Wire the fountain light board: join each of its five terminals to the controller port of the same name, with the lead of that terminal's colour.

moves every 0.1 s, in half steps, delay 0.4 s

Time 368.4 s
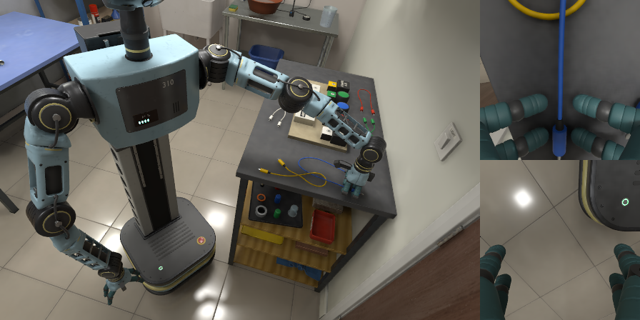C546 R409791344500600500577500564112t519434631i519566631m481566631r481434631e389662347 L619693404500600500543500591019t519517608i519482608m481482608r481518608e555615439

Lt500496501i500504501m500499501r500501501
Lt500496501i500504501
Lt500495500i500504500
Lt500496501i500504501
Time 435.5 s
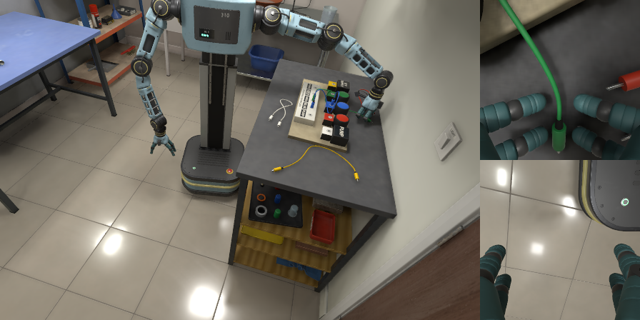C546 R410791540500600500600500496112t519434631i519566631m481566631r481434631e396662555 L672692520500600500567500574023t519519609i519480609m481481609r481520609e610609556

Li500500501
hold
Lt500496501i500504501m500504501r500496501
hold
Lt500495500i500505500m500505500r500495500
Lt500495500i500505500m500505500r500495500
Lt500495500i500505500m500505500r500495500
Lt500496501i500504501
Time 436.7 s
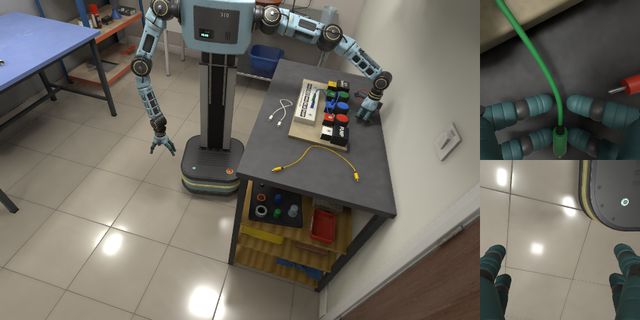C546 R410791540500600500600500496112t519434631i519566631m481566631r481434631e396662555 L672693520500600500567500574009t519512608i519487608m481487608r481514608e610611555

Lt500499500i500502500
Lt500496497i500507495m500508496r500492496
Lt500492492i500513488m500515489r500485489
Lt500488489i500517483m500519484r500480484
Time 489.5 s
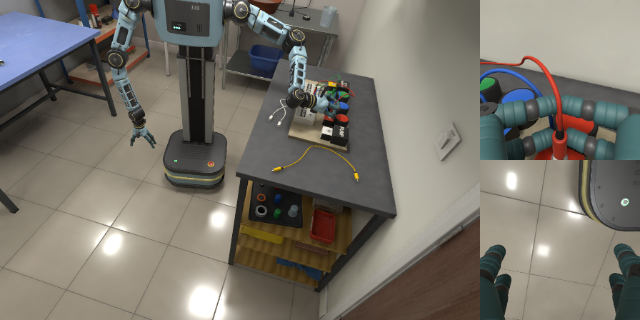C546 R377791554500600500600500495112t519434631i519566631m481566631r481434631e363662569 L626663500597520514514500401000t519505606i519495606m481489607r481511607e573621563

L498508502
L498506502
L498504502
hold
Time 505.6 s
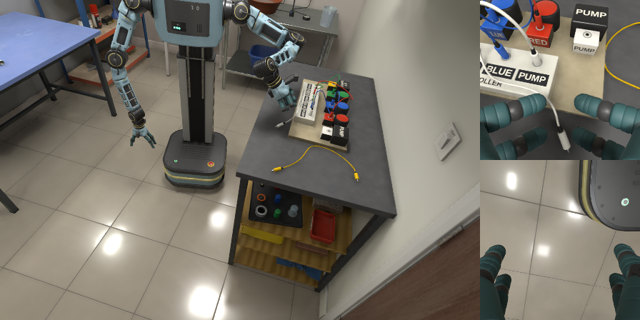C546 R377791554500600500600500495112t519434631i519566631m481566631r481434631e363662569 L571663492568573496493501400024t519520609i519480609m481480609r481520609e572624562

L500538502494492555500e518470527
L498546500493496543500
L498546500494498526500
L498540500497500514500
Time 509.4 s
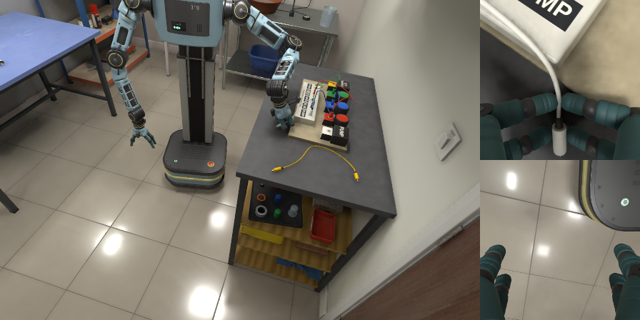C546 R377791554500600500600500495112t519434631i519566631m481566631r481434631e363662569 L569688493538592512530500404001t519508611i519491610m481485610r481514609e570627559

Lt500486487i500519481r500481484
L500494502i500519482
L500488502
L498474502
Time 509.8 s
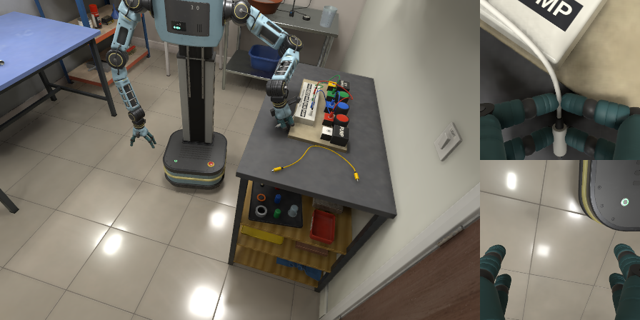C546 R377791554500600500600500495112t519434631i519566631m481566631r481434631e363662569 L569688493538592512530500404000t519507610i519492609m481488608r481511608e570627559

L500454500
L510418495500500496500
L522384492499500490500
L525368490498502476500
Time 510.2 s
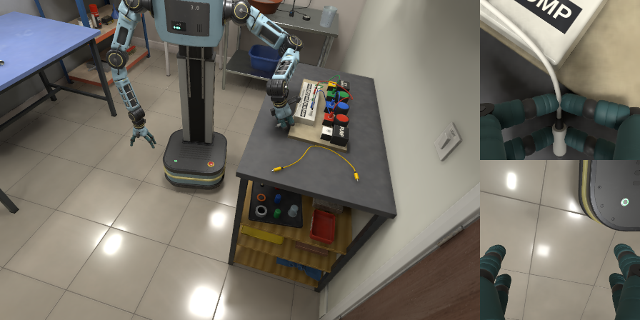C546 R377791554500600500600500495112t519434631i519566631m481566631r481434631e363662569 L569688493538592512530500404000t519507609i519492609m481488608r481511608e570627559

L523374490497504464500
L522394492499506460500e501470480
L519414491499508462500e502456478
L525426490501508464500e505444480
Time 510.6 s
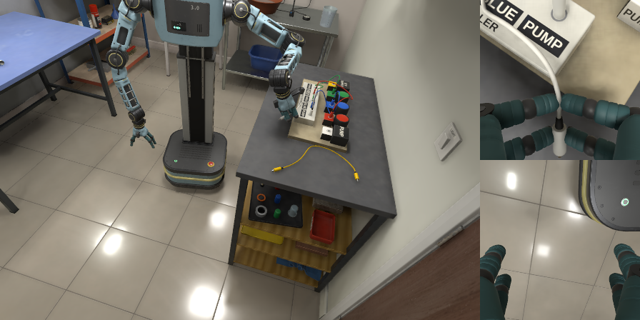C546 R377791554500600500600500495112t519434631i519566631m481566631r481434631e363662569 L571674492541590511529499404000t519507609i519492609m481488608r481511608e571623559

L537430485501508462500e505442484
L563432478503512452500e501454484
L588436466504516442500
L613456454507522431500
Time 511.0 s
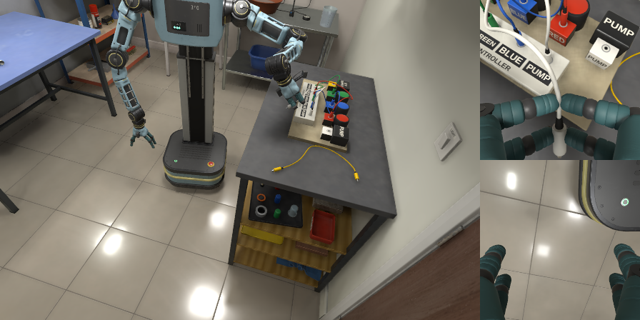C546 R377791554500600500600500495112t519434631i519566631m481566631r481434631e363662569 L575656490560580509524492403000t519507609i519492609m481488608r481511608e572618556

L626482445509524427500
L630520445513528423500
L623550449515530423500
L596578461515528431500
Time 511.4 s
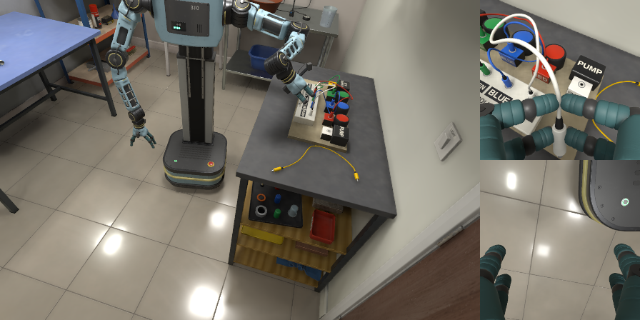C546 R377791554500600500600500495112t519434631i519566631m481566631r481434631e363662569 L587645486580560505515488402000t519507609i519492609m481488608r481511608e572610554

L566592473512524445500
L537582485508516465500
L518562493
L506536500
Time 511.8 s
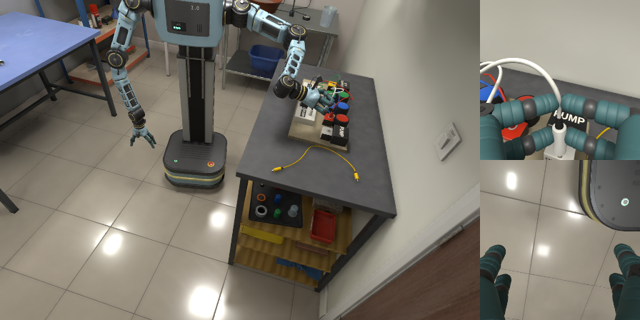C546 R377791554500600500600500495112t519434631i519566631m481566631r481434631e363662569 L609648476597522496497494400000t519507609i519492609m481488608r481511608e571613551

L500518502500502498500
hold
hold
hold
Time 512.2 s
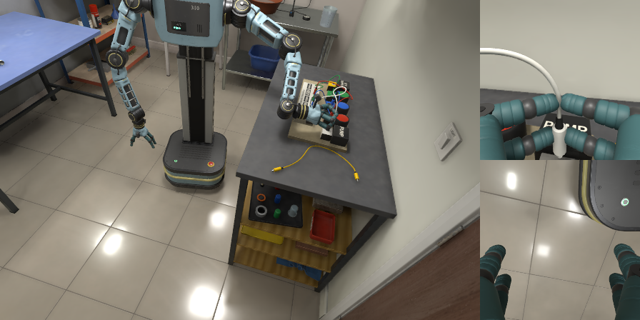C546 R377791554500600500600500495112t519434631i519566631m481566631r481434631e363662569 L616660473599503488488500401000t519507609i519492609m481488608r481511608e566621547

hold
hold
L498508502502500498500
L496516502504500496500
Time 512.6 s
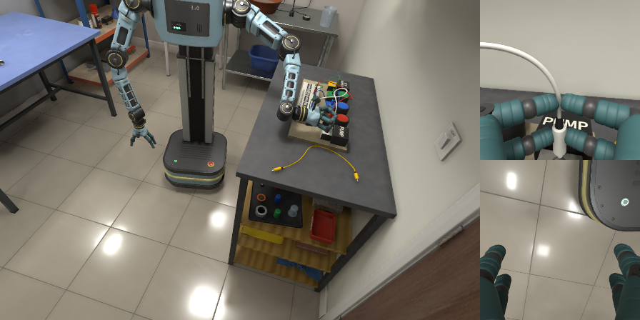C546 R377791554500600500600500495112t519434631i519566631m481566631r481434631e363662569 L616661473599502488488500401000t519507609i519492609m481488608r481511608e565622546

L498518502
L498516502
L500512504500500498500
L500510504
L498506502
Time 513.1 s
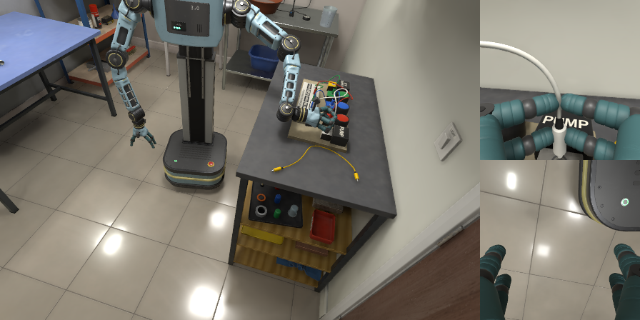C546 R377791554500600500600500495112t519434631i519566631m481566631r481434631e363662569 L616663473599501488488501401000t519507609i519492609m481488608r481511608e565623546

L498504502
hold
hold
L500510502
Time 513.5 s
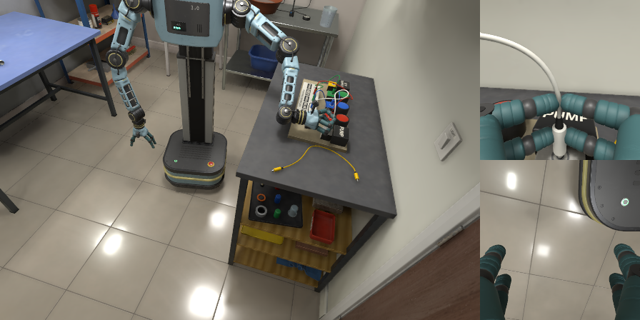C546 R377791554500600500600500495112t519434631i519566631m481566631r481434631e363662569 L616665473599500488488502401000t519507609i519492609m481488608r481511608e564624545

L498516502
L498522502
L498526502
hold
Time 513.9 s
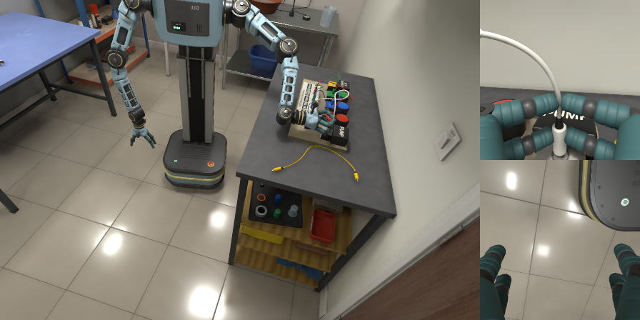C546 R377791554500600500600500495112t519434631i519566631m481566631r481434631e363662569 L616666473599500488488502401000t519507609i519492609m481488608r481511608e563625545

L500518502
hold
hold
L500508502t500487488m500518484r500482484
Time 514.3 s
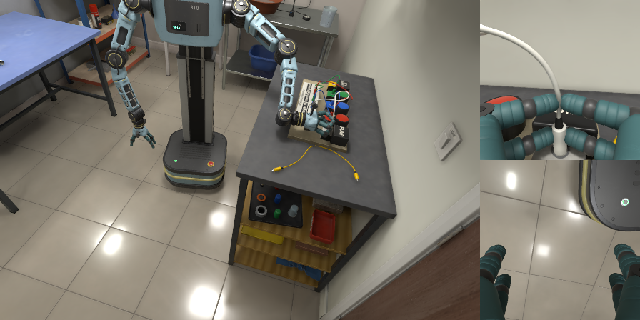C546 R377791554500600500600500495112t519434631i519566631m481566631r481434631e363662569 L616668473599499488488501401000t519507609i519492609m481488608r481511608e562626544

L498500502t500492492i500513488m500513489r500487489
Lt500503498i500500497m500502497r500499497
L496500502t500511500i500490500m500493500r500507501
L486498505t500512501i500487501m500492501r500509501
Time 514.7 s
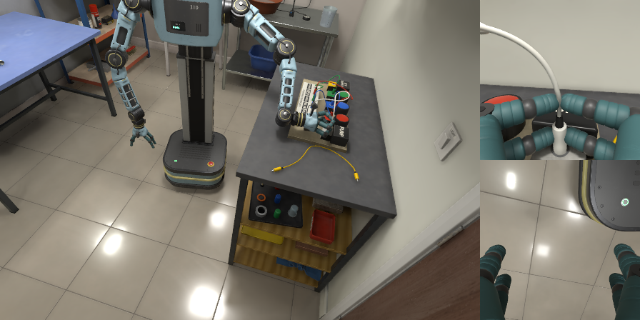C546 R376791554500600500600500495112t519434631i519566631m481566631r481434631e363662569 L616668473599500488488501401000t519507609i519492609m481488608r481511608e562626543

L474496506t500511501i500487502m500492501r500509501
L457490509498500498500t500505500i500494501m500496500r500505500
L443488510498500500500t500501500m500499500r500501500
L431484511500500504500t500499500
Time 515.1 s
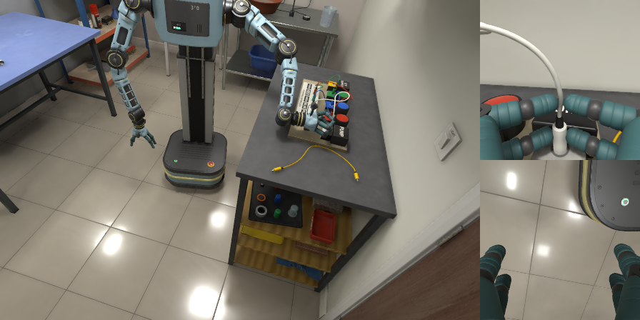C546 R377791554500600500600500495112t519434631i519566631m481566631r481434631e363662569 L616668473599500488488502401009t519513608i519488608m481485608r481514608e563626544

L429478511501500512500
L432464507504496524500
L440446502504494534500
L451428493503488542500
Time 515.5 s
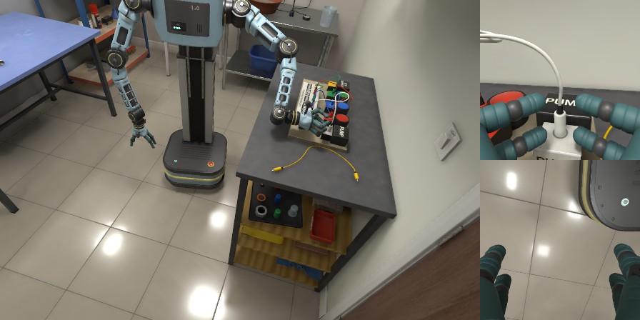C546 R377791554500600500600500495112t519434631i519566631m481566631r481434631e363662569 L609667474599500488488501401025t519521609i519480609m481480609r481521609e563625545

L465412484503484548500e507454489
L475390464500470554500e485450459
L483378451498460558500e461450431
L487406457499466544500e457466437
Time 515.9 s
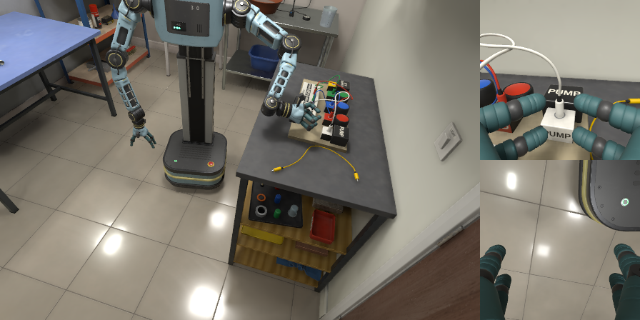C546 R377791554500600500600500495112t519434631i519566631m481566631r481434631e363662569 L598661475598514489489501401024t519520609i519480609m481480609r481520609e566622546

L490446477500480526500
hold
hold
hold
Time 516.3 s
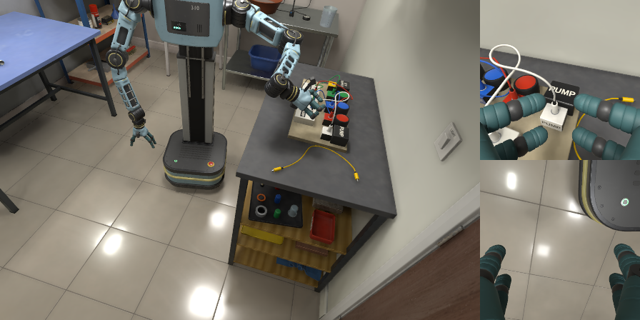C546 R377791554500600500600500495112t519434631i519566631m481566631r481434631e363662569 L594644469590543506506500400024t519520609i519480609m481480609r481520609e565614542

hold
B502500500
B508501500
B517502500
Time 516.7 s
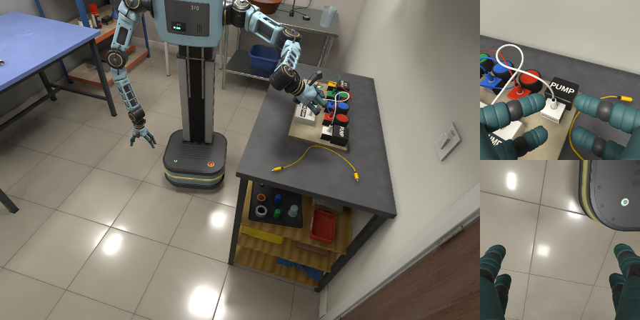C546 R377791554500600500600500495112t519434631i519566631m481566631r481434631e363662569 L593640467586550511512501401024t519520609i519480609m481480609r481520609e561612537

B526503500
B534504500
L498502496 B542505500
B548506500
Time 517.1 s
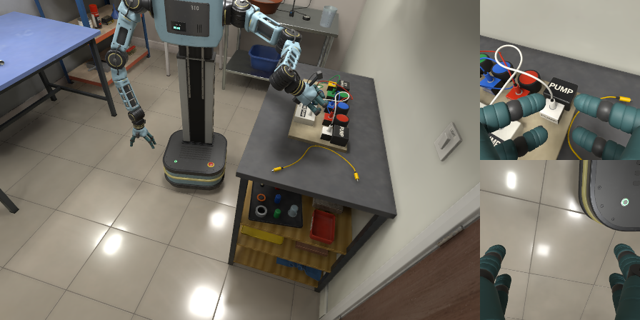C546 R377791552500600500600500495112t519434631i519566631m481566631r481434631e363662568 L593640466586550511512501401024t519520609i519480609m481480609r481520609e561612535

B553507500
B557507500
B559507500
B560507500
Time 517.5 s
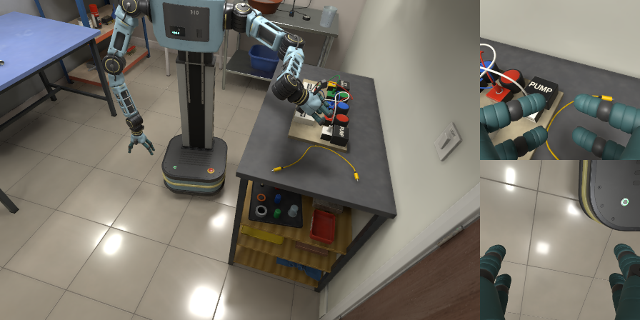C546 R378791537500600500600500495112t519434631i519566631m481566631r481434631e364662554 L594640450586550511512501401024t519520609i519480609m481480609r481520609e562612521

B560508499
B559508500
B556507500
L500498504 B551506500
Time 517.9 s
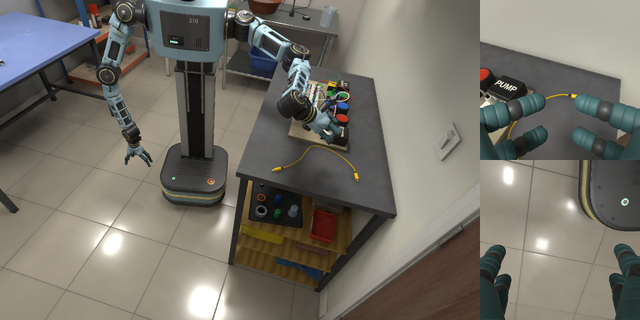C546 R380791512500600500600500495112t519434631i519566631m481566631r481434631e366662530 L596641425586550511512501401024t519520609i519480609m481480609r481520609e564612498

B545505500
B539505500
B531504500
B523503500
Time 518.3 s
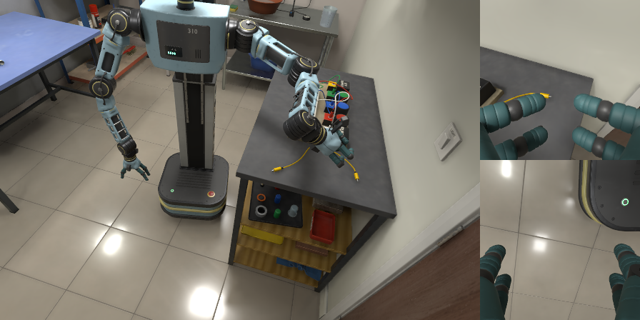C546 R382791487500600500600500495112t519434631i519566631m481566631r481434631e368662505 L598641400586550511512501401024t519520609i519480609m481480609r481520609e566612473

B514501500
hold
hold
hold
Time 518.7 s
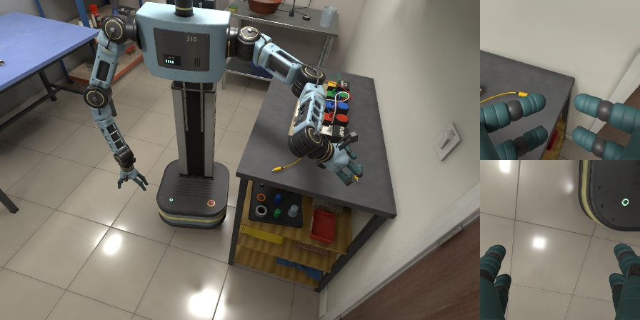C546 R383791472500600501600500495112t519434631i519566631m481566631r481434631e369662488 L599641385586550511512501401024t519520609i519480609m481480609r481520609e568612456

hold
hold
hold
hold
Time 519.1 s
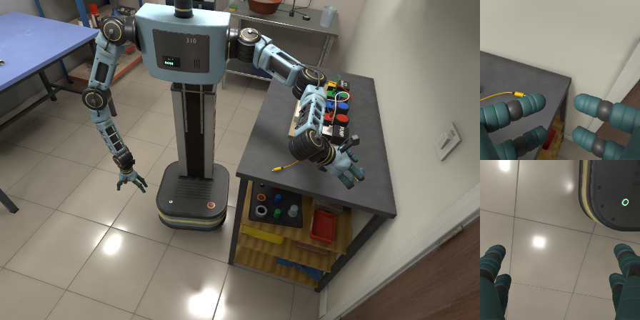C546 R383791470500600500600500495112t519434631i519566631m481566631r481434631e369662485 L599640383586550511512501401024t519520609i519480609m481480609r481520609e568612452

hold
hold
hold
hold
